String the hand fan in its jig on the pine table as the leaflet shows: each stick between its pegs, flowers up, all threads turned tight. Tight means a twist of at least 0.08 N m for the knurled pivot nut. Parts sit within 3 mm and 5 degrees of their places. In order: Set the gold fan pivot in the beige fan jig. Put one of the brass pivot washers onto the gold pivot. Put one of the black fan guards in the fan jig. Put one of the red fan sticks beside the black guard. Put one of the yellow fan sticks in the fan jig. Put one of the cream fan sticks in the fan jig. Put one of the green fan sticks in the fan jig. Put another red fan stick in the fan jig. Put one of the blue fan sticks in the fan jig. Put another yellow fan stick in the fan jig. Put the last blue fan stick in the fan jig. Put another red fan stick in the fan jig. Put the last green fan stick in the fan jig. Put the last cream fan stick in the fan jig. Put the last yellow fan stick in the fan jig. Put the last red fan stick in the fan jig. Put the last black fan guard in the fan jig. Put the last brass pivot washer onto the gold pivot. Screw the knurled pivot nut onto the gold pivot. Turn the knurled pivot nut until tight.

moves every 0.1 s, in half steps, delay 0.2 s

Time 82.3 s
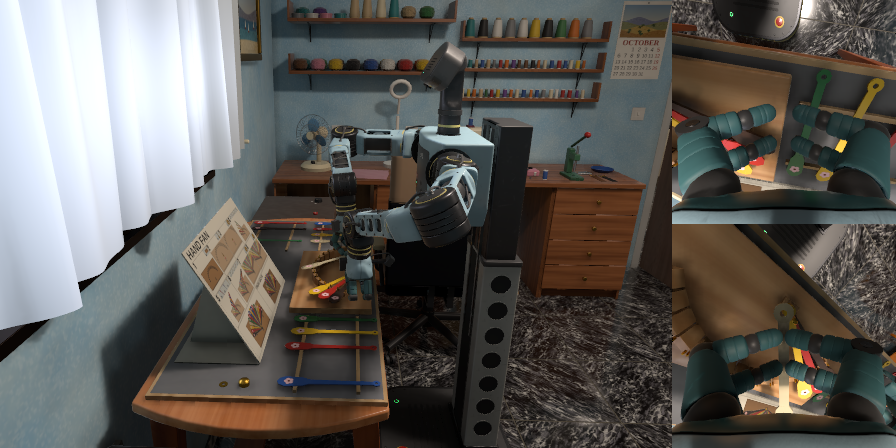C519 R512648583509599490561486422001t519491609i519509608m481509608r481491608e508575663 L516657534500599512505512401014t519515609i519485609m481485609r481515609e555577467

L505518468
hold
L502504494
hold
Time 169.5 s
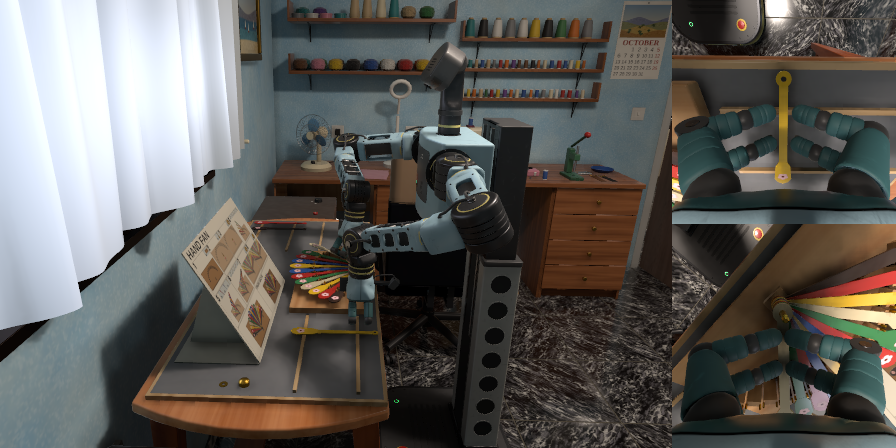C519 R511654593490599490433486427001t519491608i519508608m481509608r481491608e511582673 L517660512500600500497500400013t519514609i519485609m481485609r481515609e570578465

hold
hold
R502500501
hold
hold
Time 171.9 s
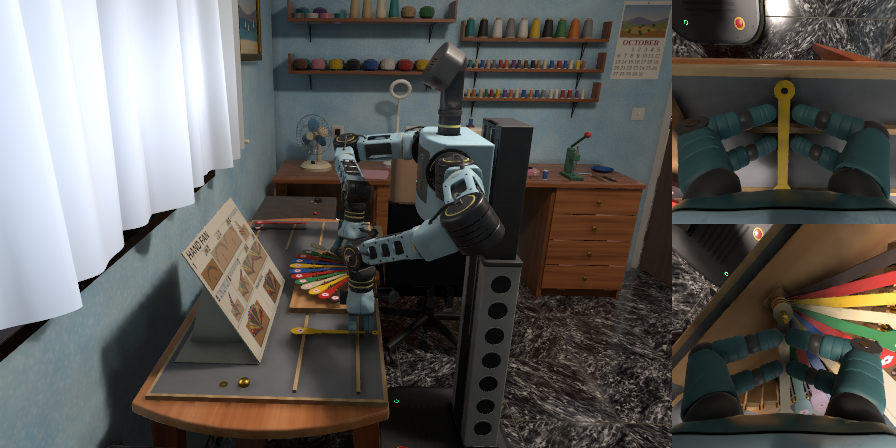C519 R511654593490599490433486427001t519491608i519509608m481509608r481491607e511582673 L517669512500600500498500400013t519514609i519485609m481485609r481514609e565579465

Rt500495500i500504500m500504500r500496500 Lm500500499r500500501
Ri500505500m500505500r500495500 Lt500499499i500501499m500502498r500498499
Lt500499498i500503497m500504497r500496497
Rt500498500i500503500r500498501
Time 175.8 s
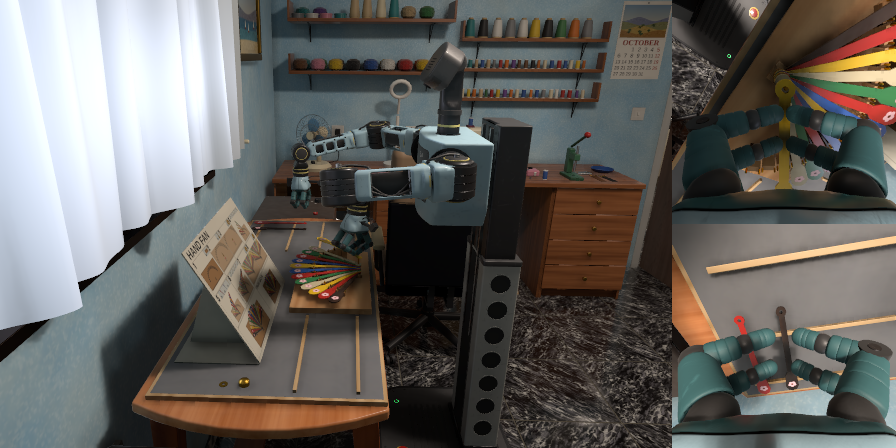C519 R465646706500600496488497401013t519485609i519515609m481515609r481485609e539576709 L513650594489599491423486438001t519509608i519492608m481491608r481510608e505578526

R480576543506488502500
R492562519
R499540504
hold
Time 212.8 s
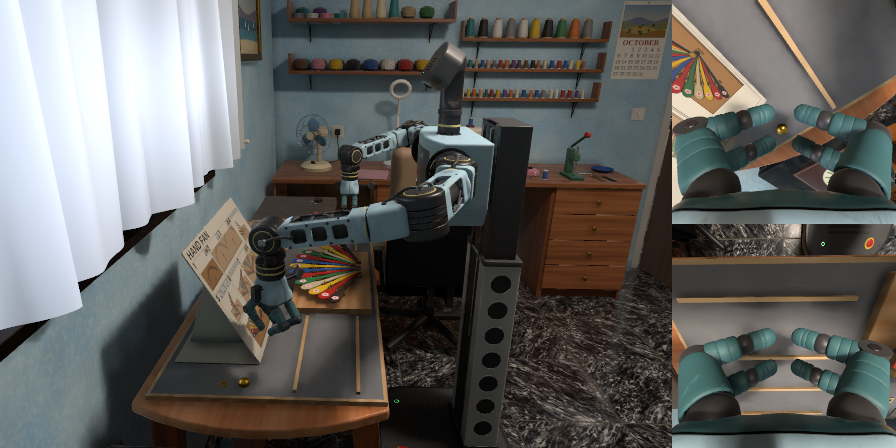C519 R513643677500600500497500400013t519485609i519514609m481515609r481485609e575576720 L469646479500600500575500434016t519516609i519484609m481484609r481516609e543576471

B502505500
B507517500
B512532500
B516541500
B516541500
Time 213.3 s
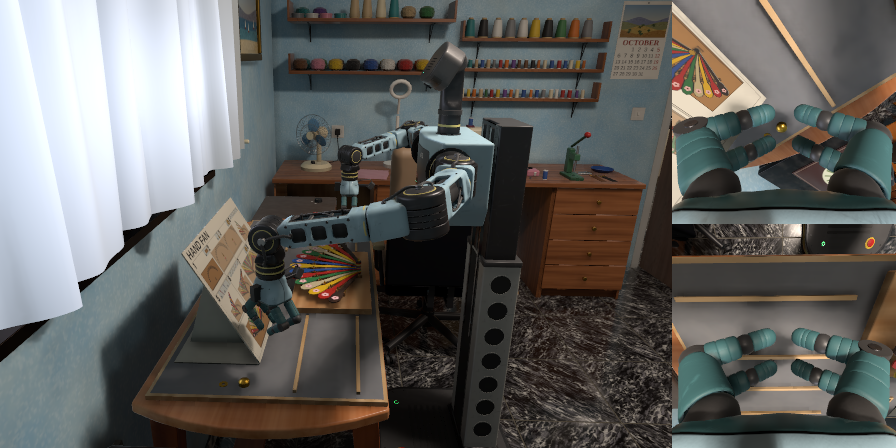C519 R512643676500600499497499400013t519485609i519514609m481515609r481485609e574576718 L468645477500600499575500434016t519516609i519484609m481484609r481516609e542576469

B512532500
B506516500
hold
hold
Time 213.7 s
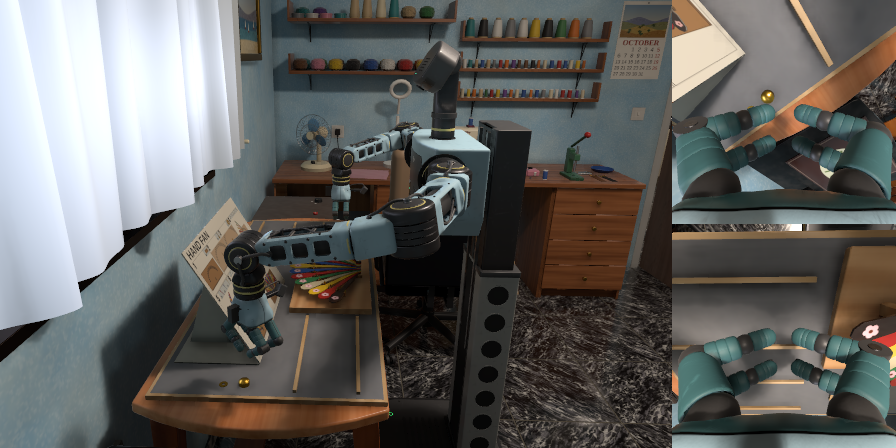C519 R505643657500600501497501400013t519485609i519514609m481515609r481485609e568576702 L460647459501600501575500434016t519516609i519484609m481484609r481516609e536576453

hold
hold
hold
hold
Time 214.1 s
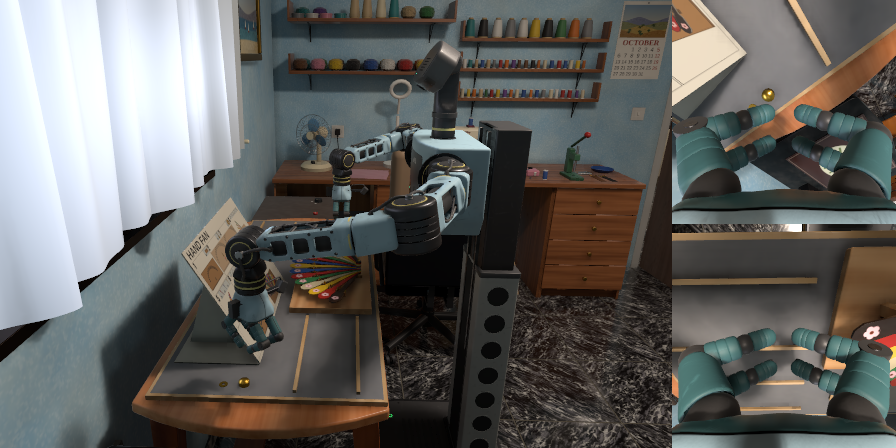C519 R506643659500600500497500400013t519485609i519514609m481515609r481485609e568576701 L461645461500600500575500434016t519516609i519484609m481484609r481516609e535576452

hold
hold
hold
hold
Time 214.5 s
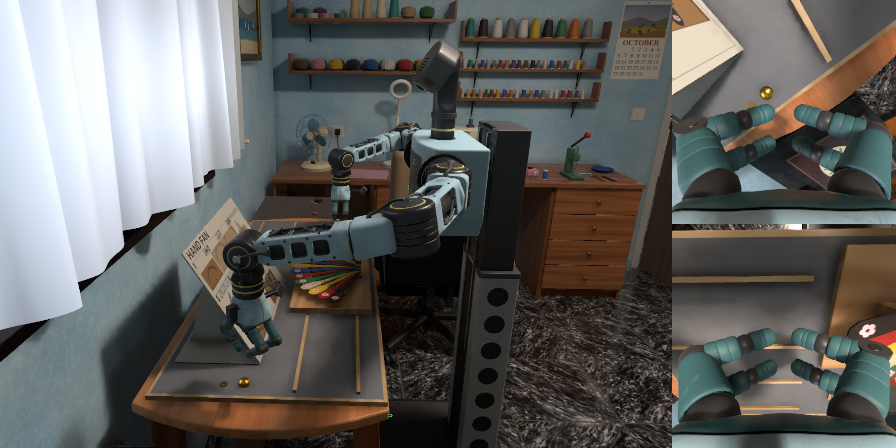C519 R505643658500600500497500400013t519485609i519514609m481515609r481485609e567576701 L461646460500600500575500434016t519516609i519484609m481484609r481516609e535576452

hold
hold
hold
L486510501
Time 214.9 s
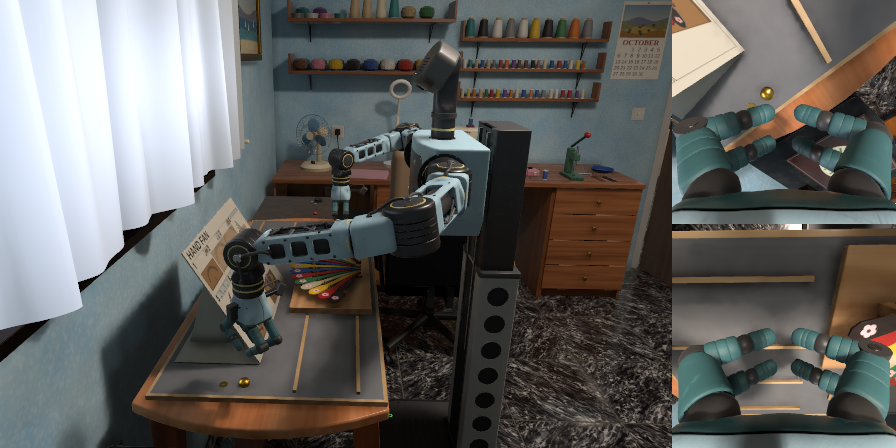C519 R505643658500600500497500400013t519485609i519514609m481515609r481485609e567576701 L461646460500600500575500434016t519516609i519484609m481484609r481516609e535576452

L470526502
L445546502
L428560503
L418568503
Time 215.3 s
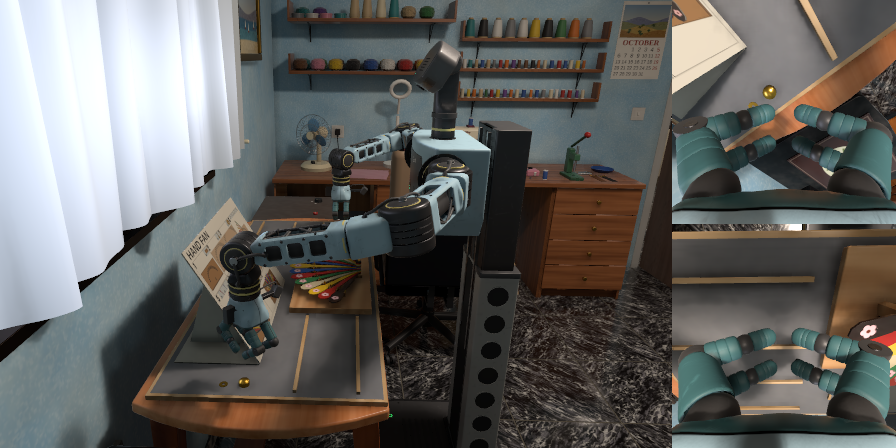C519 R505643658500600500497500400013t519485609i519514609m481515609r481485609e567576701 L458648460500600500575500434016t519516609i519484609m481484609r481516609e533576453

L418572503
L435564504
L455554502
L476534501
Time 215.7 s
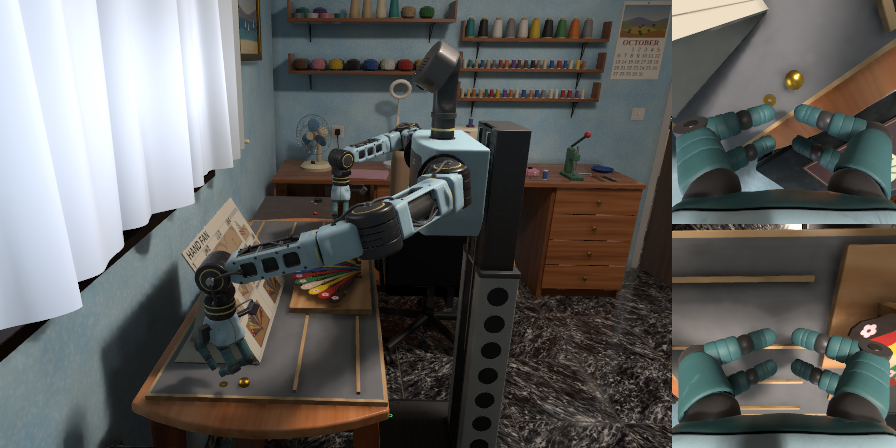C519 R505643658500600500497500400013t519485609i519514609m481515609r481485609e567576701 L445659460501600501575500434016t519516609i519484609m481484609r481516609e520581463

hold
L497506500
hold
hold
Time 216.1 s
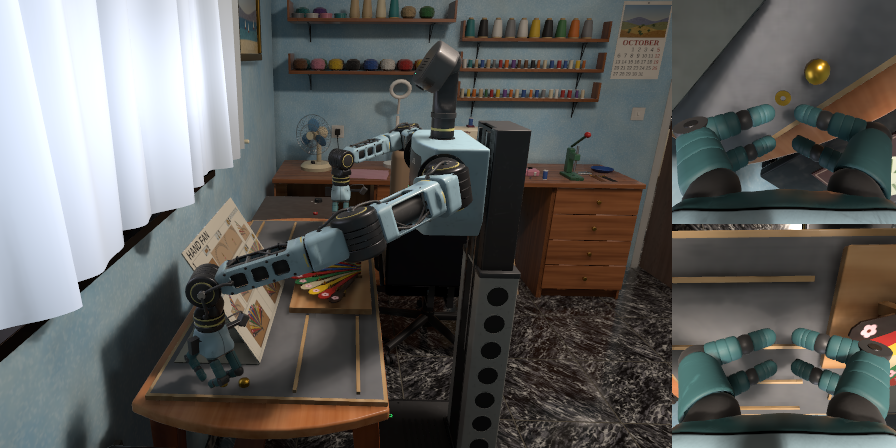C519 R505643658500600500497500400013t519485609i519514609m481515609r481485609e567576701 L441664460501600500575500434016t519516609i519484609m481484609r481516609e513586471

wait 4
L501498498
hold
hold
L503498500
hold
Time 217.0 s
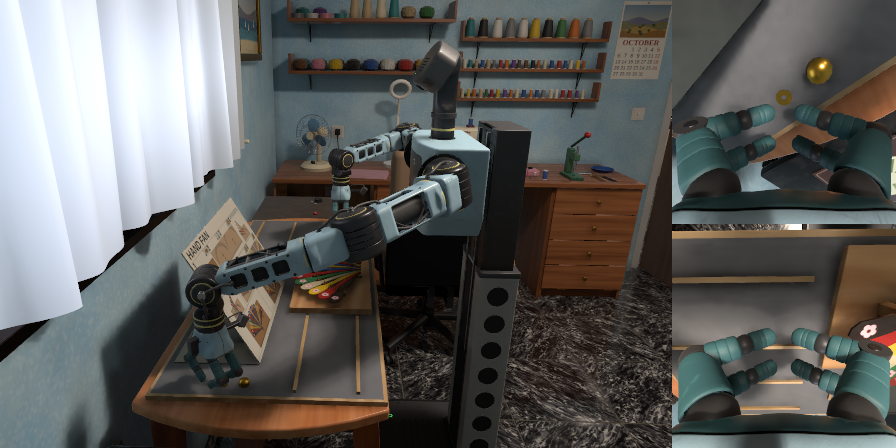C519 R505643658500600500497500400013t519485609i519514609m481515609r481485609e567576701 L440664460500600500575500434016t519516609i519484609m481484609r481516609e513586471

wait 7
L504502501
L503504503
L504508501
L502510501
L503510500
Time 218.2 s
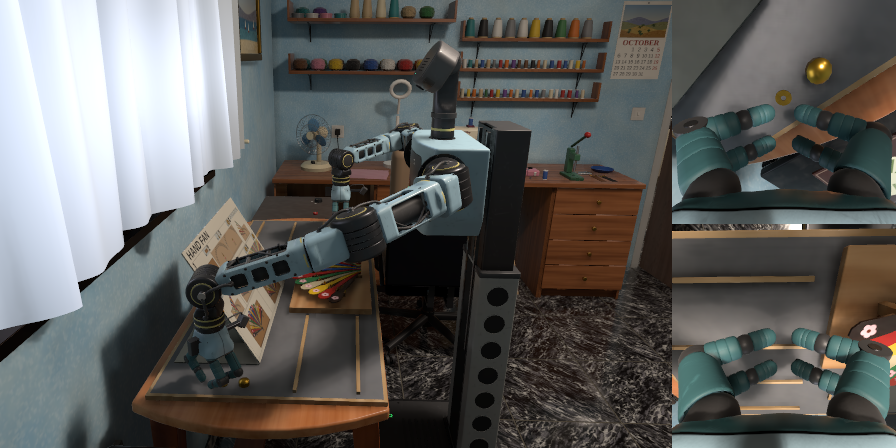C519 R505643658500600500497500400013t519485609i519514609m481515609r481485609e567576701 L441665460500600500575500434016t519516609i519484609m481484609r481516609e513587471

L502510501
L503512500
L503512500
L503512500
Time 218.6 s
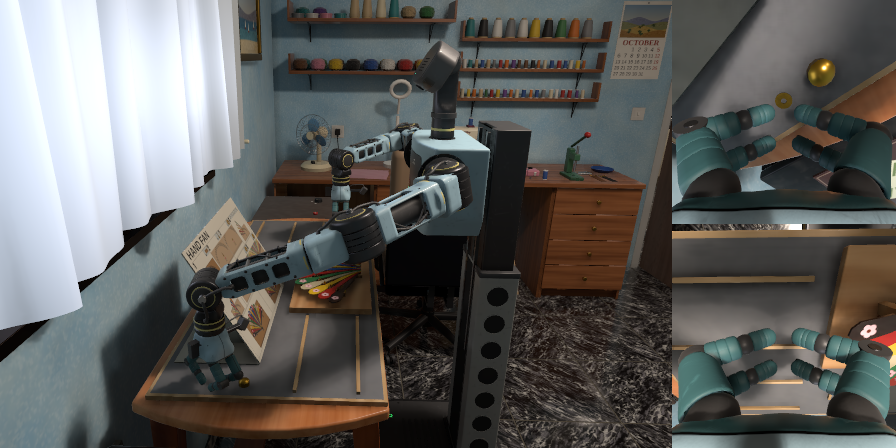C519 R505643658500600500497500400013t519485609i519514609m481515609r481485609e567576701 L441667460500600500575500434016t519516609i519484609m481484609r481516609e513588472

L503512503
L503512503
L503512500
L503512500
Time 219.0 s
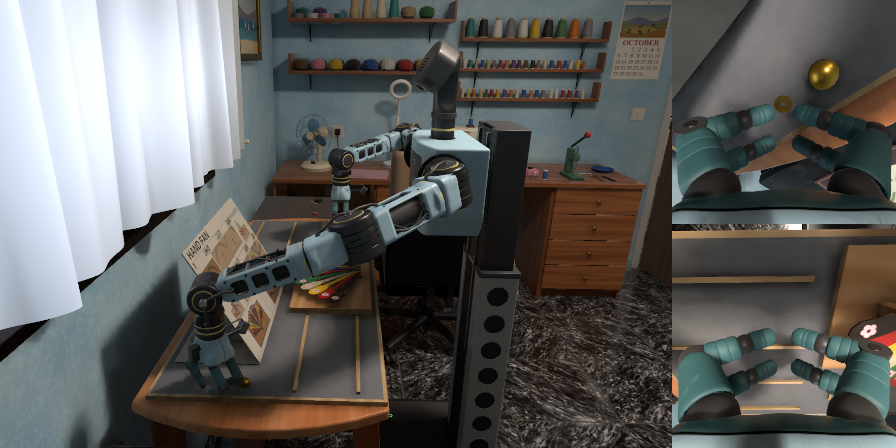C519 R505643658500600500497500400013t519485609i519514609m481515609r481485609e567576701 L441669460500600500575500434016t519516609i519484609m481484609r481516609e512589473

L503512500
L503498500
hold
hold
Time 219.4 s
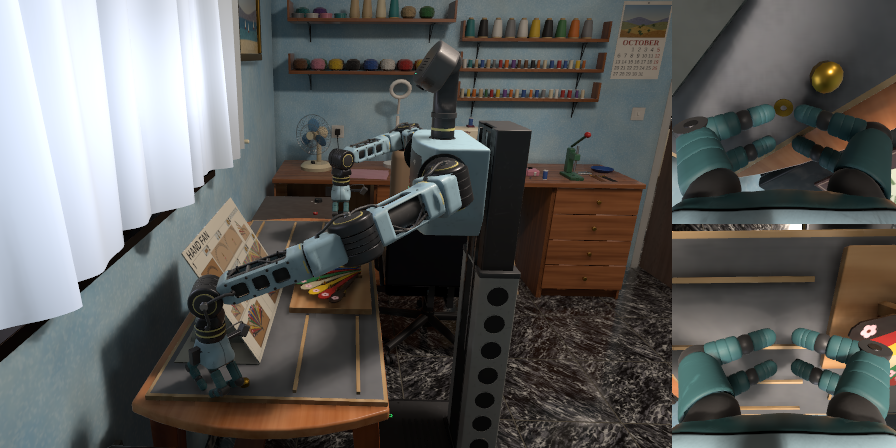C519 R505643658500600500497500400013t519485609i519514609m481515609r481485609e567576701 L441670460500600500575500434016t519516609i519484609m481484609r481516609e512590474

hold
hold
hold
Lt500495500i500504500m500504500r500496500
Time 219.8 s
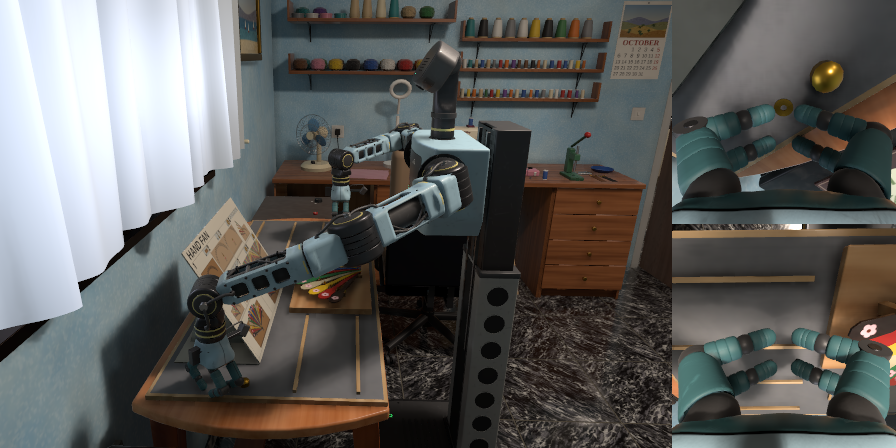C519 R505643658500600500497500400013t519485609i519514609m481515609r481485609e567576701 L441670460500600500575500434016t519516609i519484609m481484609r481516609e512590473

Lm500505500r500495500
Lt500495500i500504500
Lt500495500i500504500m500505500r500495500
Lt500495500i500504500m500505500r500495500
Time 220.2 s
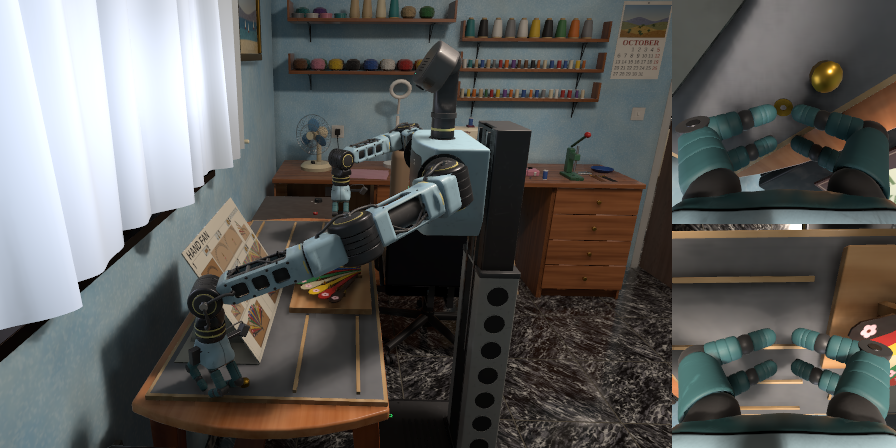C519 R505643658500600500497500400013t519485609i519514609m481515609r481485609e567576701 L441670460500600500575500434009t519512609i519487609m481487609r481513609e512590473

Lt500500499i500500501m500505500r500495500
L502500501t500500499m500505500r500495500
Lt500498499i500502499m500500499r500500499
Lt500496499i500504497m500502498r500498498
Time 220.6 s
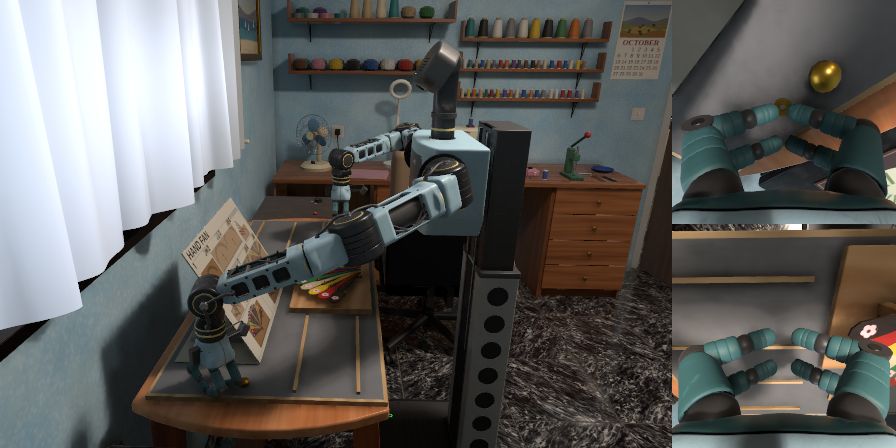C519 R505643658500600500497500400013t519485609i519514609m481515609r481485609e567576701 L441670460500600500575500434006t519510610i519488610m481492609r481508609e512589473

hold
hold
Lt500497498m500501499r500499499
hold
hold
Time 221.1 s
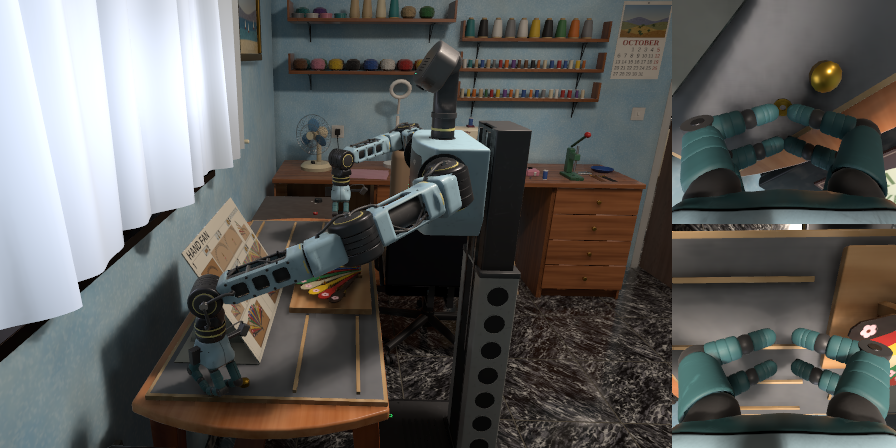C519 R505643658500600500497500400013t519485609i519514609m481515609r481485609e567576701 L441670460500600500575500434006t519510610i519488610m481493608r481507608e512590473

L502476501
L507454501
L541440497
L581440496
L619450496
L641456498
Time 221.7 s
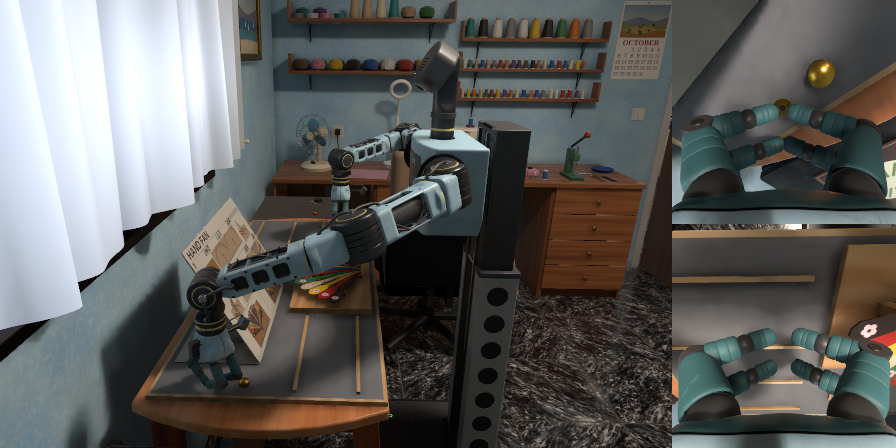C519 R505643658500600500497500400013t519485609i519514609m481515609r481485609e567576701 L442665460500600500575500434006t519510610i519488610m481493608r481507608e514587469

L649460497
L651462501
L648464514
L640466534500502497500
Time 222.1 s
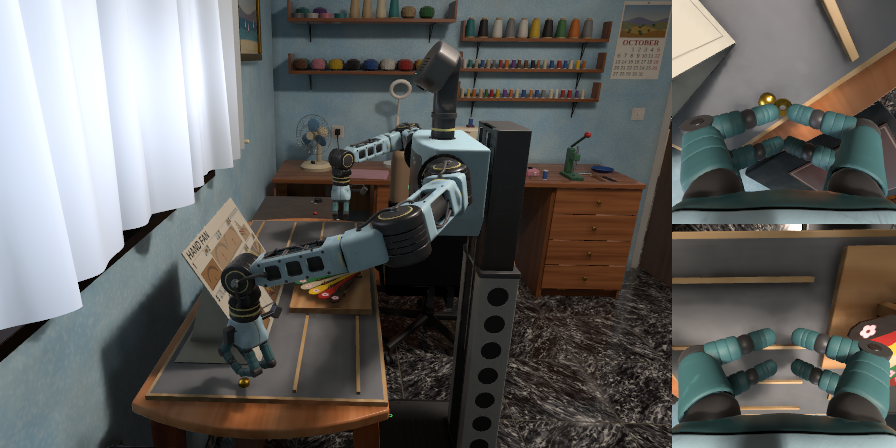C519 R505643658500600500497500400013t519485609i519514609m481515609r481485609e567576701 L464657459499600499575500434006t519510610i519488610m481493608r481507608e540579451

L619472569499504494500
L593480601499506494500
L566486628499506494500
L547490641499506494500
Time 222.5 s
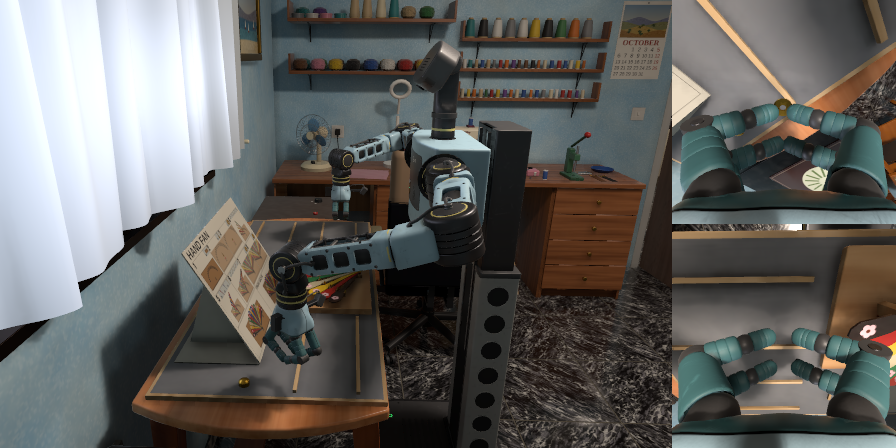C519 R505643658500600500497500400013t519485609i519514609m481515609r481485609e567576701 L482652464499600499574500433006t519510610i519488610m481493608r481507608e554576447

L538492647497506495500
L538492650498506493500e430510513
L537494651498506496500e416508522
L536492650498506496500
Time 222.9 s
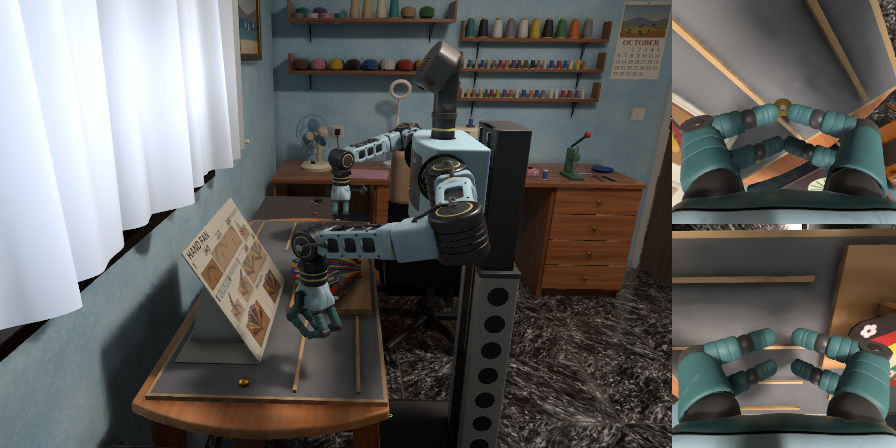C519 R505643658500600500497500400013t519485609i519514609m481515609r481485609e567576701 L491650484501600497572497431006t519510610i519488610m481493608r481507608e554577447

L534492649498506496500
L536492650498506496500
L536492650498506496500
L536494650498506496500e376516583
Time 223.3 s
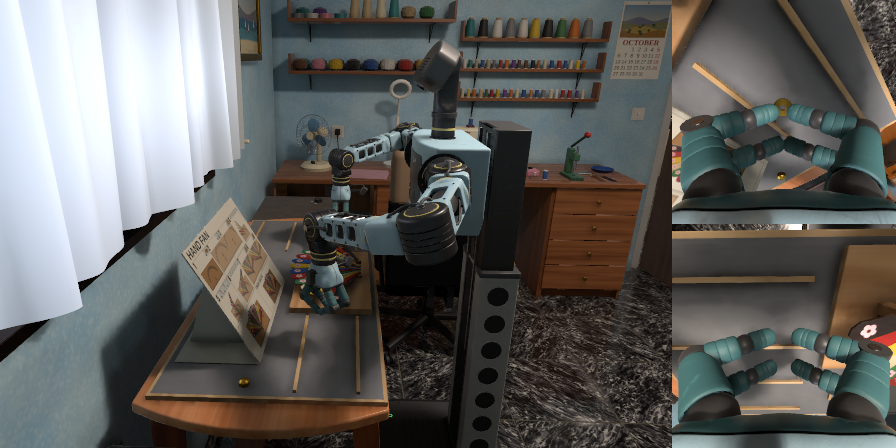C519 R505643658500600500497500400013t519485609i519514609m481515609r481485609e567575701 L496649508503600495570494429006t519510610i519488610m481493608r481507608e539578451

L536494650498506496500e377516601
L537492648498506496500e384514614
L536492650498506496500e394518628
L536492650500506497500e408520639
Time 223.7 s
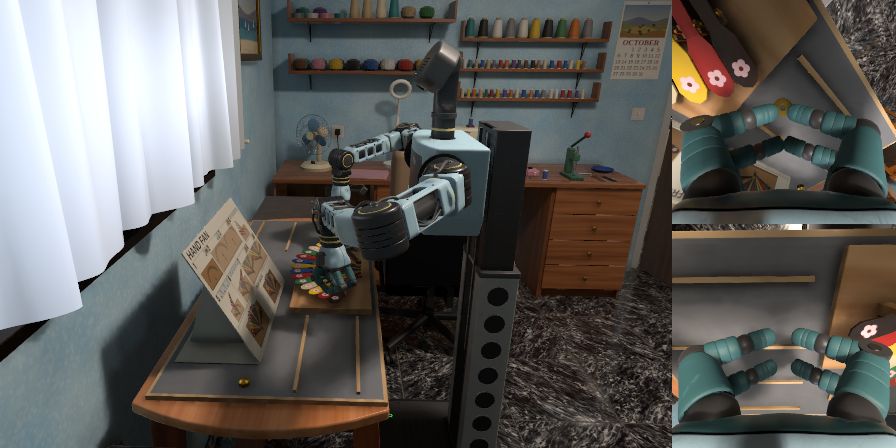C519 R505643658500600500497500400013t519485609i519514609m481515609r481485609e567576701 L502648531505600493567491427006t519510610i519488610m481493608r481507608e520581463

L536492650500506497500e422520648
L535492647500506497500e437518650
L535494644500506497500e452512651
L533498635500506497500
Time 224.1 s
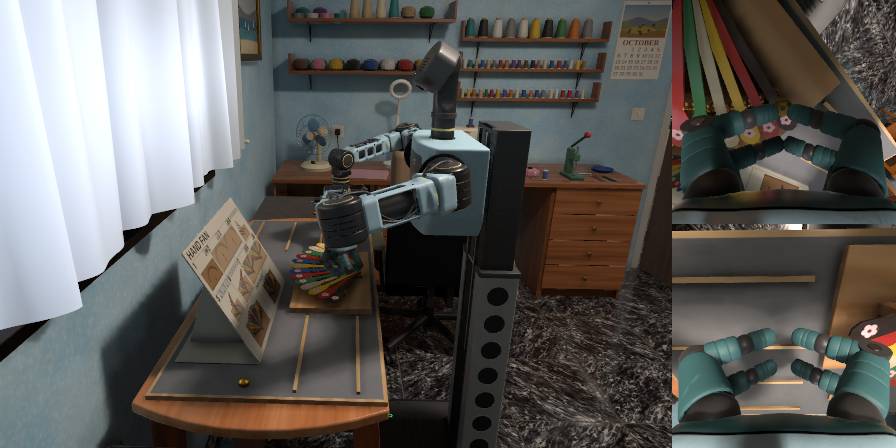C519 R505643658500600500497500400013t519485609i519514609m481515609r481485609e567576701 L507647557507599490565488425006t519510610i519488610m481493608r481507608e502584490

L529506611
L521512582
L512512548
hold
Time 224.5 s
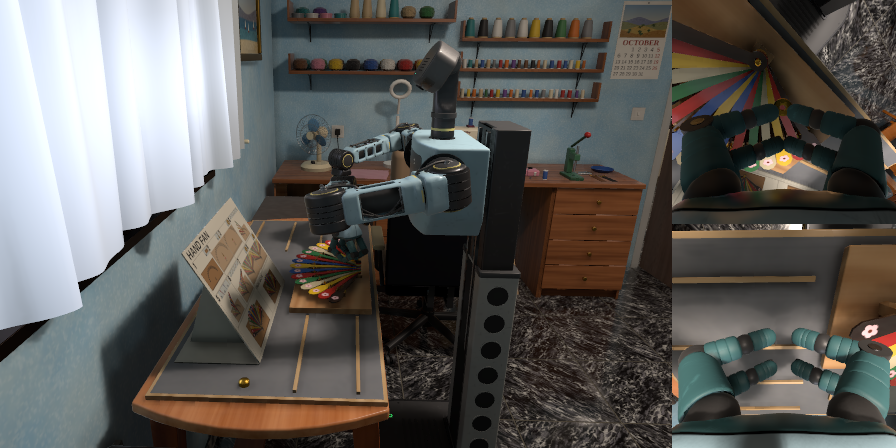C519 R505643658500600500497500400013t519485609i519514609m481515609r481485609e567576701 L512647576508599489562486423006t519510610i519488610m481493608r481507608e498586506

hold
hold
hold
hold
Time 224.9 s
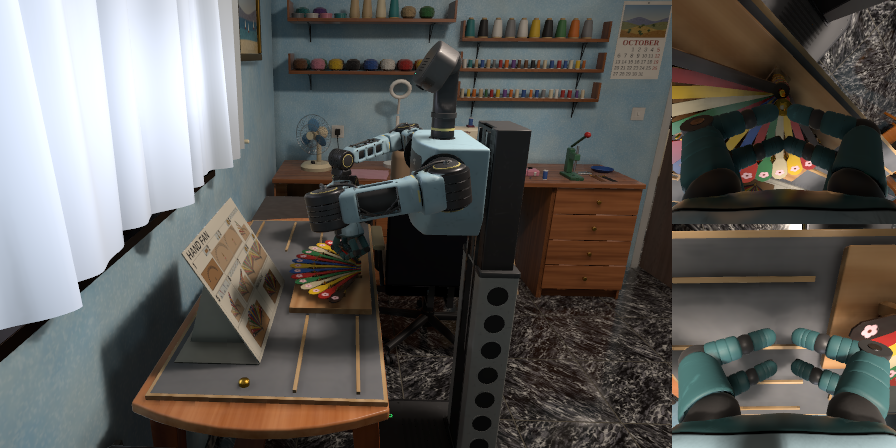C519 R505643658500600500497500400013t519485609i519514609m481515609r481485609e567576701 L513649582509599489562486423006t519510610i519488610m481493608r481507608e497587513

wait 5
L506500499
L507500501
L510502503
L510502503
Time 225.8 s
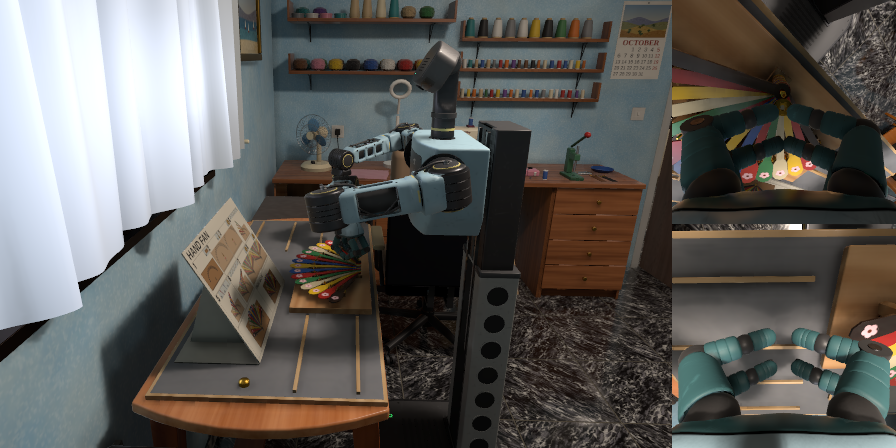C519 R505643658500600500497500400013t519485609i519514609m481515609r481485609e567576701 L513649582508599490562487423006t519510610i519488610m481493608r481507608e497587513

L510502503
L510502503
L509504502
L506506499
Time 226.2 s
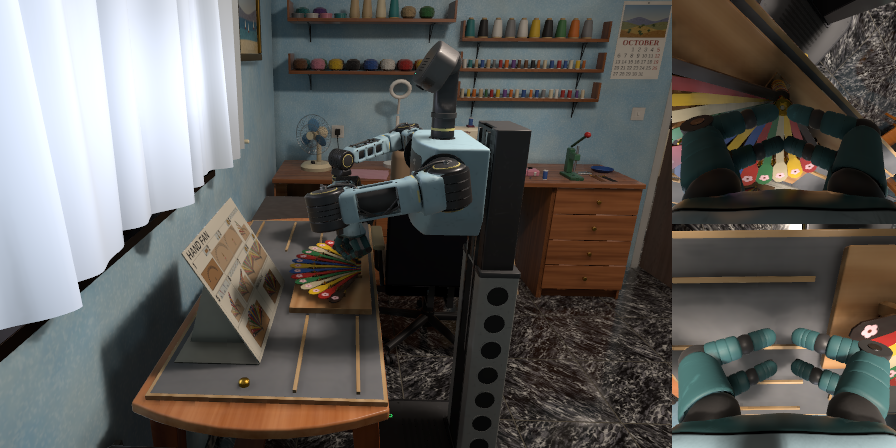C519 R505643658500600500497500400013t519485609i519514609m481515609r481485609e567576701 L514649583508599490562487423006t519510610i519488610m481493608r481507608e497588514

L503508500
L501510498
L501510498
L503510497
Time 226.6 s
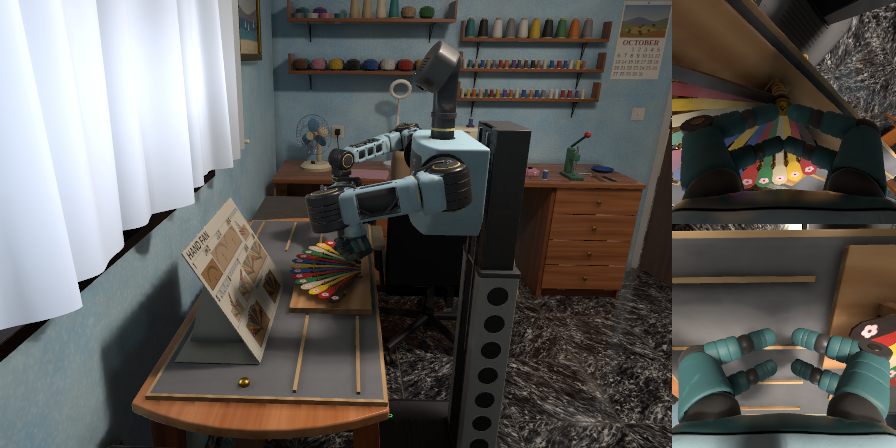C519 R505643658500600500497500400013t519485609i519514609m481515609r481485609e567576701 L515650583508599489562487423006t519510610i519488610m481493608r481507608e498588514

L503508497
hold
L501502498
hold
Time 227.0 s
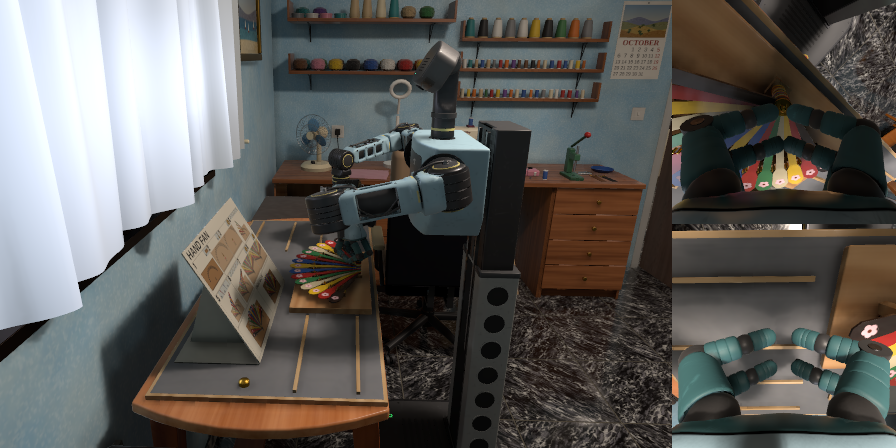C519 R505643658500600500497500400013t519485609i519514609m481515609r481485609e567576701 L515652583509599489562486423006t519510610i519488610m481493608r481507608e498589514

hold
hold
hold
hold
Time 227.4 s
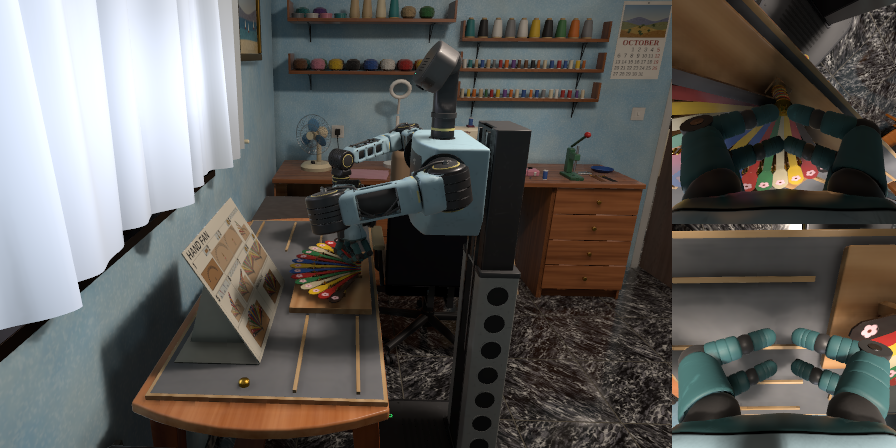C519 R505643658500600500497500400013t519485609i519514609m481515609r481485609e567576701 L515652583509599490562487423006t519510610i519488609m481493608r481507608e498589514

L503500497
hold
hold
hold
Lt500498498i500502499
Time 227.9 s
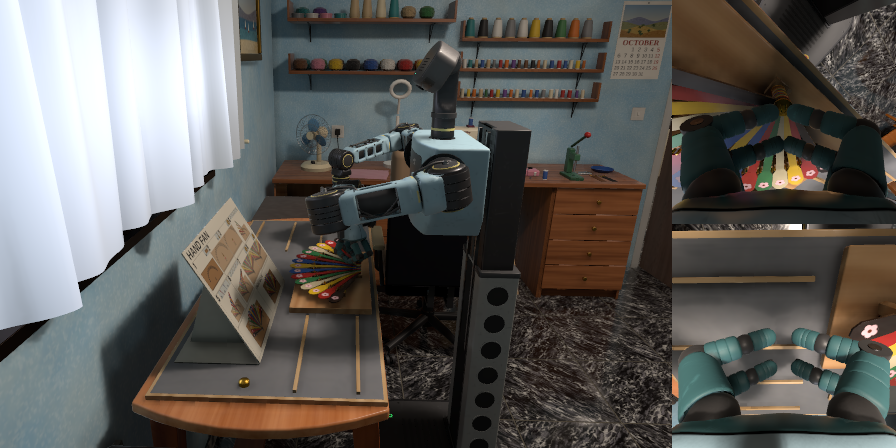C519 R505643658500600500497500400013t519485609i519514609m481515609r481485609e567576701 L515652583508599490562487423006t519510610i519488609m481493608r481507608e498589514

Lt500499500i500501500m500501500r500499500
L501500498t500502500i500498500m500498500r500502500
Lt500504500i500495500m500496500r500504500
Lt500510499i500490500m500489500r500511500
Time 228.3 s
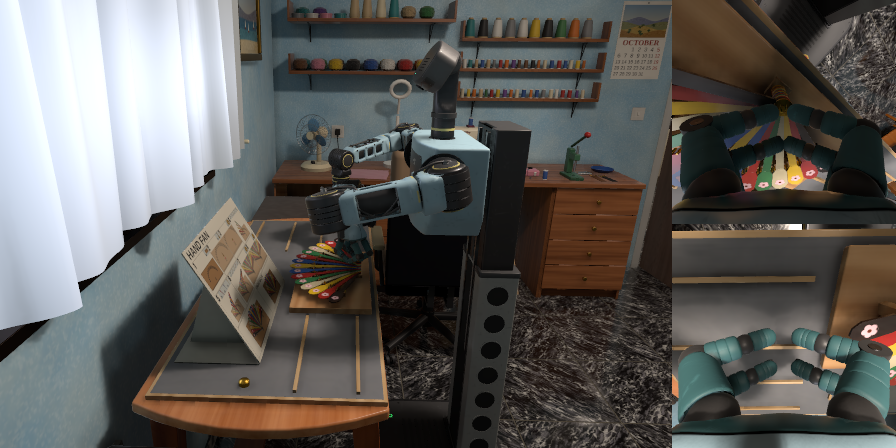C519 R505643658500600500497500400013t519485609i519514609m481515609r481485609e567576701 L515652583508599490562487423007t519510610i519488609m481493608r481507608e498589514

Lt500512500i500489500m500486501r500514501
Li500489501m500488501r500512501
Lt500504500i500491502
Li500492501m500496500
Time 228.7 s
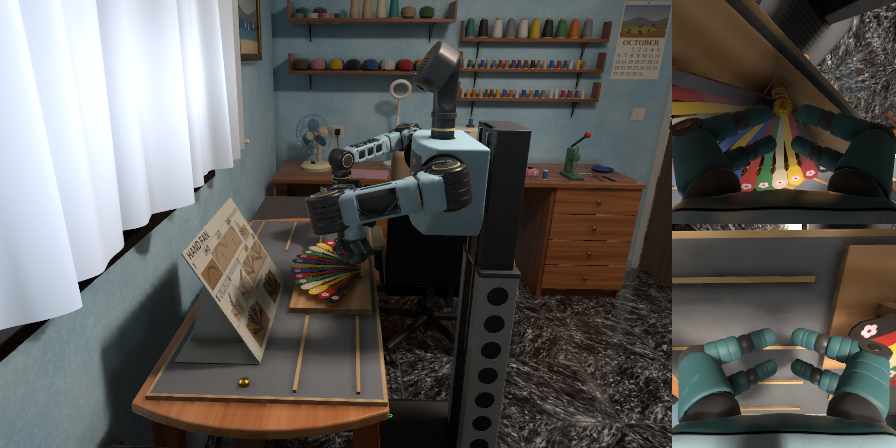C519 R505643658500600500497500400013t519485609i519514609m481515609r481485609e567576701 L515652583508599490562487423026t519522610i519479608m481481609r481519609e498589514

Li500493502r500502500
L499496492i500494502
L496484476i500494503
L490478448499496502500
L481480415500492503500i500499501
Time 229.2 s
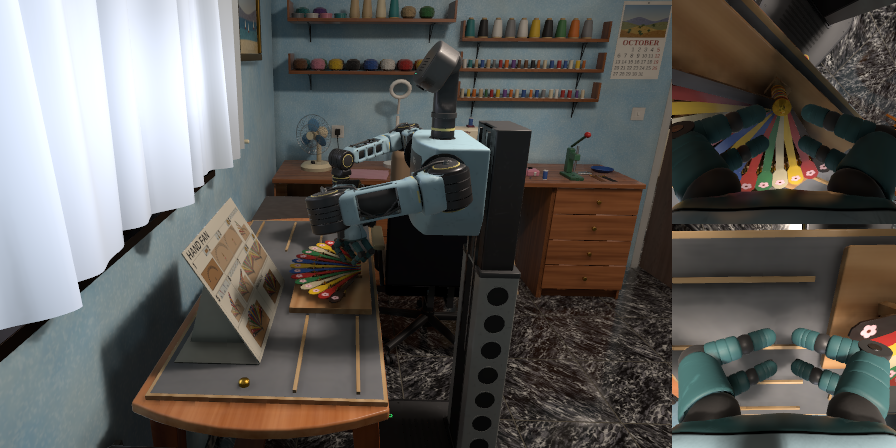C519 R505643658500600500497500400013t519485609i519514609m481515609r481485609e567576701 L515652583508599490562487423030t519523610i519476608m481477609r481523609e498589514

L477488386502488501500i500502500
L472496366502484501500
L469500357502484501500i500502499e547480347
L469502354503482503500e563478353
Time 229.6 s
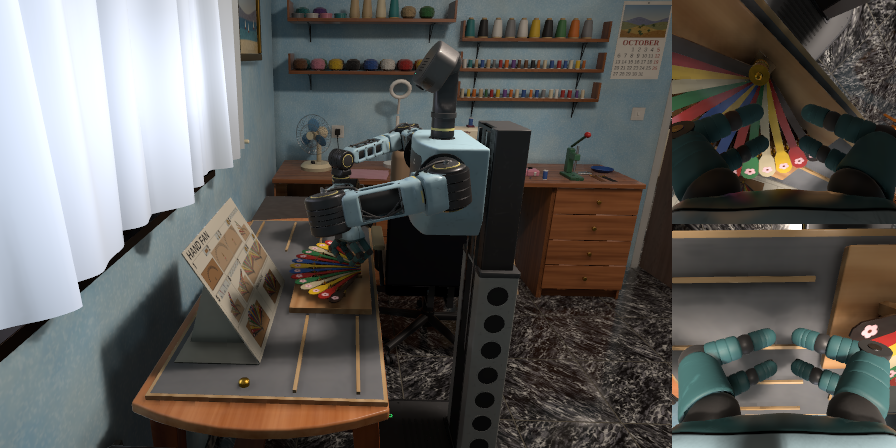C519 R505643658500600500497500400013t519485609i519514609m481515609r481485609e567576701 L512649570508599491565488425032t519523610i519475610m481477609r481523609e500587496

L469502351502482504500i500501499e579478355
L469504351502482504500e592478364
L469504351500482503500e602480377
L469504351500482503500e613478386
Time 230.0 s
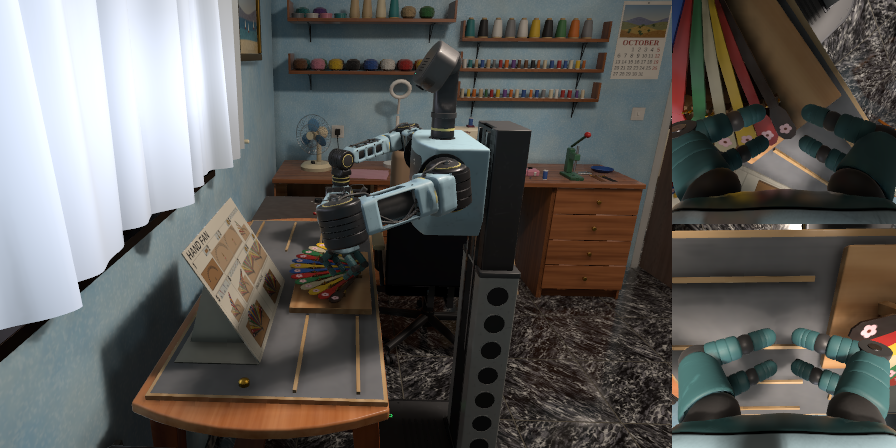C519 R505643658500600500497500400013t519485609i519514609m481515609r481485609e567576701 L507649548507600494572491432030t519523610i519476609m481477609r481523609e511583473

L469504351500482503500e618480402
L469504351500482503500e619478416
L469504351500482503500
L467504350502482504500
